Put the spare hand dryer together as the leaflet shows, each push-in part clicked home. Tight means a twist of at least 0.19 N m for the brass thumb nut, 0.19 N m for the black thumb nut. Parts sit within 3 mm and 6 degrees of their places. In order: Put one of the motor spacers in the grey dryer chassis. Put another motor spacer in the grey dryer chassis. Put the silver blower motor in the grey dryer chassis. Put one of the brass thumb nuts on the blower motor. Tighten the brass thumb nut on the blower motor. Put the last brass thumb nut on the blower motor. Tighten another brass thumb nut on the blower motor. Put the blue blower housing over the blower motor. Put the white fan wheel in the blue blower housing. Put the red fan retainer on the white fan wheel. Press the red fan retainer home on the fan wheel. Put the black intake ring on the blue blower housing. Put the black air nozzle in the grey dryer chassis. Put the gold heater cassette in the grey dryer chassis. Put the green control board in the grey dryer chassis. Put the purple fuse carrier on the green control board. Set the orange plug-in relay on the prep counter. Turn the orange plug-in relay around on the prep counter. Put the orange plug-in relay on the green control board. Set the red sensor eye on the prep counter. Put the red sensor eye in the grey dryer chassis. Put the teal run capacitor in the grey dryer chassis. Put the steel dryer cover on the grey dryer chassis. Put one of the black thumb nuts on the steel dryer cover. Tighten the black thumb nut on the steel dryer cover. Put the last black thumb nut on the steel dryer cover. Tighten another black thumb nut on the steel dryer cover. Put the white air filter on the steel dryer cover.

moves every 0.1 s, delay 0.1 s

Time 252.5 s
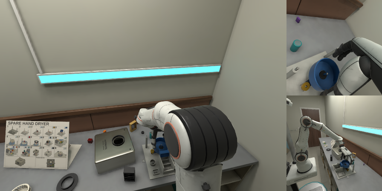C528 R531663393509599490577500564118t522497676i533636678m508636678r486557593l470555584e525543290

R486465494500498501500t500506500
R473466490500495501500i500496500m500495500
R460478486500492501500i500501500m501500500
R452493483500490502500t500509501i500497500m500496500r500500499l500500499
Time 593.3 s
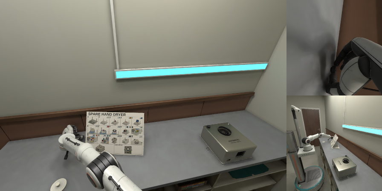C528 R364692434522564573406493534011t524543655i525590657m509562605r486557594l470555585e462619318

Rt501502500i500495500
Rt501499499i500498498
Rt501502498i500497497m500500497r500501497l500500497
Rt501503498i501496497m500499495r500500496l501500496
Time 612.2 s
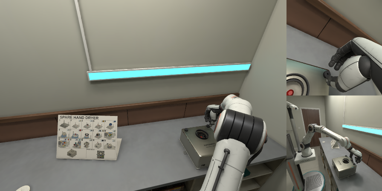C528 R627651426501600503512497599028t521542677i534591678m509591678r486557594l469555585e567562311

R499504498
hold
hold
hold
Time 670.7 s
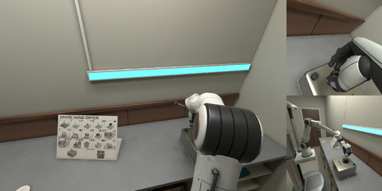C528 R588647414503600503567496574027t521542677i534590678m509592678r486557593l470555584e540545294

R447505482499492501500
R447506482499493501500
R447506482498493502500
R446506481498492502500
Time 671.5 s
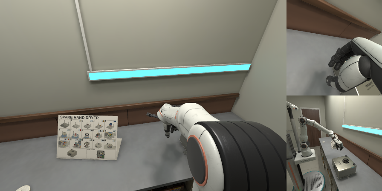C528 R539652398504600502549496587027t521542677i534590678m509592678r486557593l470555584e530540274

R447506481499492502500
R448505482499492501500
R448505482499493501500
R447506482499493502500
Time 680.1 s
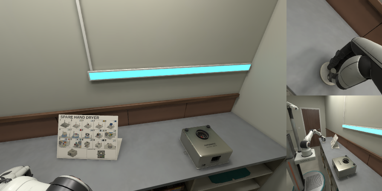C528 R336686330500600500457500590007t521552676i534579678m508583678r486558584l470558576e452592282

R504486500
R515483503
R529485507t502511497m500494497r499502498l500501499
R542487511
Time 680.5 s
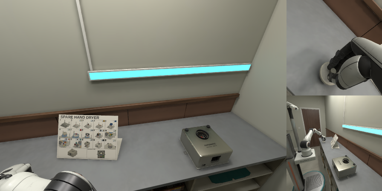C528 R340681331500600500457500590007t521552676i534579678m508583678r486559581l469559573e455587282

R550488512t502513496i498493497r499502499
R553489513t502515495i498492497m500493497
R553489513t502517495i498491497
R553490513
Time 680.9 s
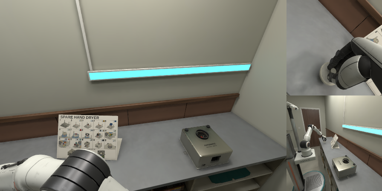C528 R364676337499600500456499590007t521552676i534579678m509582677r485561580l469560573e472565283

R553490514
R553490514m500492497
R553490513
R552490513
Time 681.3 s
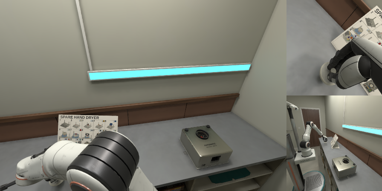C528 R386672343499600501456499590007t521552676i534579678m509582677r485561580l469560573e488553282

R553489514
R552490514499500499500
R553490513
R553490513
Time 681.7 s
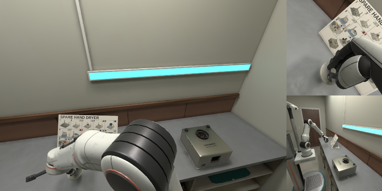C528 R407669349499600500456500590007t521552676i534579678m509582677r485561580l469560573e500547281

R552490514
R553490514
R552490513
R552490513
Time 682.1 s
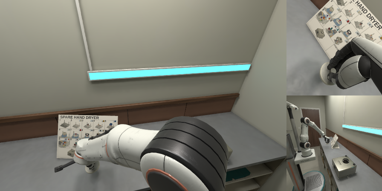C528 R430664354499600500456500590007t521552676i534579678m509582677r485561580l469560573e515542276

R552490514
R552490514
R551490514
R549490513
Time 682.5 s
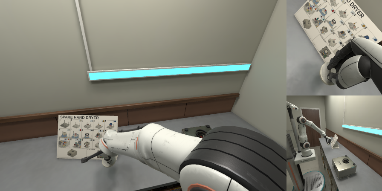C528 R455660361499600500456500590007t521552676i534579678m509582677r485561580l469560573e529539267

R547490512
R545491512
R543492512
R544492512
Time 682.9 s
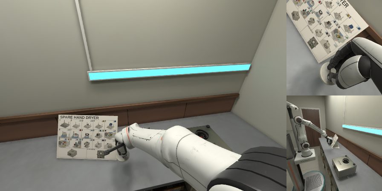C528 R472657366499600500456500590007t521552676i534579678m509582677r485561580l469560573e533539261

R546491512
R549491513
R552491513
R553491514
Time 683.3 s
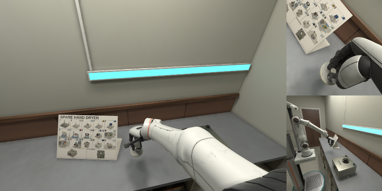C528 R495652372499600500456500590007t521552676i534579678m509582677r485561580l469560573e533540255

R553491514
R553491514
R552491514
R551491514
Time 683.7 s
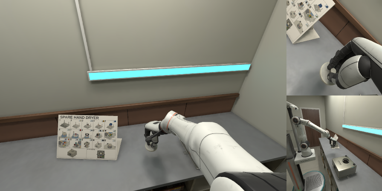C528 R518648378499600500456499590007t521552676i534579678m509582677r485561580l469560573e530540258

R547492512
R537494509
R524496506
R512498503
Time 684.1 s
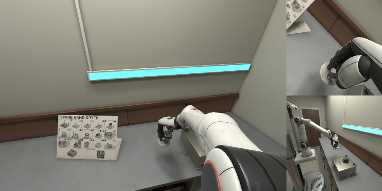C528 R534646382499600500456499590007t521552676i534579678m509582677r485561580l469560573e530539263

hold
hold
hold
hold
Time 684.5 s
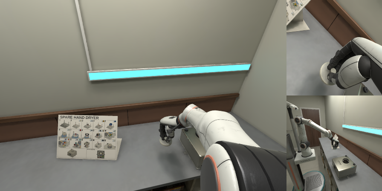C528 R536645382500600500456500590007t521552676i534579678m509582677r485561580l469560573e530539264

hold
R500500500
R499501499
hold
hold
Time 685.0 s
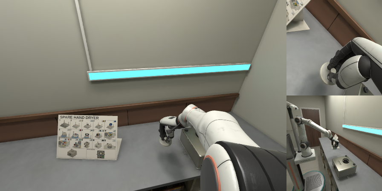C528 R535646382500600500456500590007t521552676i534579678m509582677r485561580l469560573e530539264

hold
B500498500
B500490500
B499478500
B498466500
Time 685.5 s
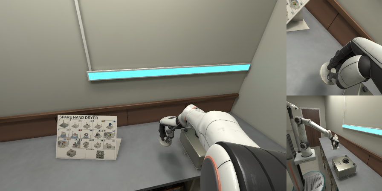C528 R536646382500600500456500590007t521552676i534579678m509582677r485561580l469560573e530539263

B498456500
B498447500
B498441500
B498438500
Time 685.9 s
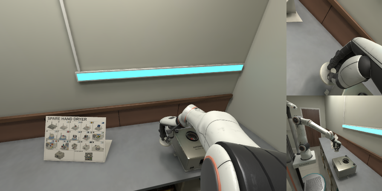C528 R536646382500600500456500590007t521552676i534579678m509582677r485561580l469560573e528539263

B498437500
B498436499
B498439499
B498443500
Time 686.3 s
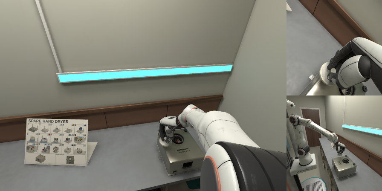C528 R535646382500600500456500590007t521552676i534579678m509582677r485561580l469560573e530539264

B498449500
B498457500
B499469500
B499479500
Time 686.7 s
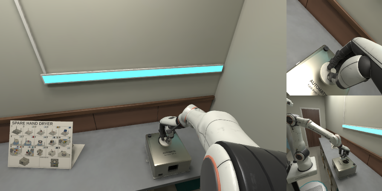C528 R535646382500600500456500590007t521552676i534579678m509582677r485561580l469560573e528539263

B500490500
hold
hold
hold
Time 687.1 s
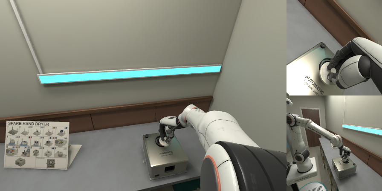C528 R535646382500600500456500590007t521552676i534579678m509582677r485561580l469560573e531539264

hold
R498502507
R495504514
R493506520
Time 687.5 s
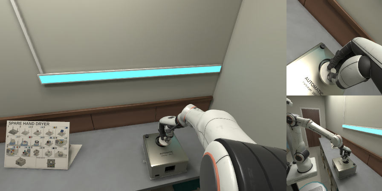C528 R534646384500600500456500590007t521552676i534579678m509582677r485561580l469560573e531539265

R492506522
R494508516
R498508507
R500504501
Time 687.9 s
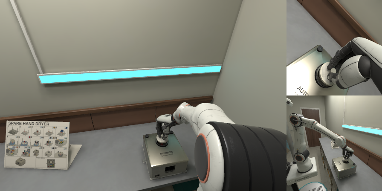C528 R532650392500600499456501590007t521552676i534579678m509582677r485561580l469560573e533540274

hold
hold
hold
R500504499499500502500
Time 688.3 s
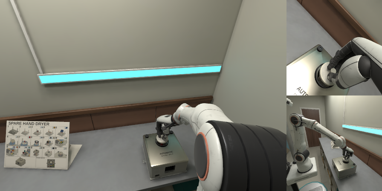C528 R532651392500600500456500590007t521552676i534579678m509582677r485561580l469560573e533540274

R501509498497500505500
R501510499
R501507500
R500508499
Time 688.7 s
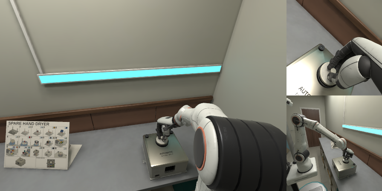C528 R532654392496600497456501590007t521552676i534578678m509582677r485561580l469560573e534540278

R500510499
R500511499
R500512499
R500517499
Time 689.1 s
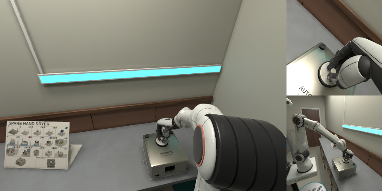C528 R532657392495600498456500590007t521551676i534578678m509581677r485561580l469560573e534541280

R500520499
R500521499
hold
hold
R500514499
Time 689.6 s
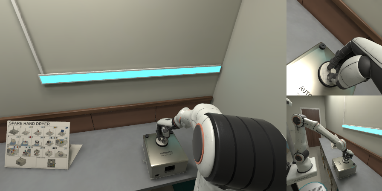C528 R532657393495600497456500590006t521551676i534577678m509581677r485561580l469560573e534541281

R500507499
R500500499
R500495499
R500494499
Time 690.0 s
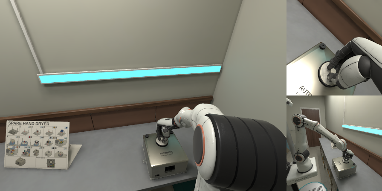C528 R532657392495600497456501590007t521551676i534578678m509581677r485561580l469560573e534541279

hold
hold
R500497500t501509497i499495498m499496498
R500499499t500501500i500499500m500499500
Rt500499500i500501500m500501500
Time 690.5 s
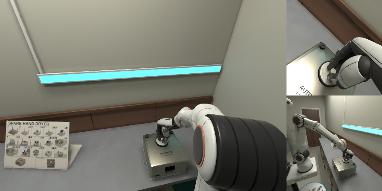C528 R532657392496600497456501590008t521551677i534578678m509582678r485561580l469560573e534541279

R500499499t500499500i500502500m501502500
Rt500499499i500502499m500502499
Rt500498500i500503500m500503500
Rt500496500i500508500m500505500r500497504l501498503
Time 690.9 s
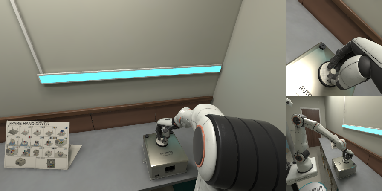C528 R532657392496600497456501590013t521548676i534581678m509585678r485561580l469560573e534541279

Ri499506500r501496505l500498504
Rt501499500m500501500r500498508l501497507
Rr500499505l501499505
Rr500500503l501500504
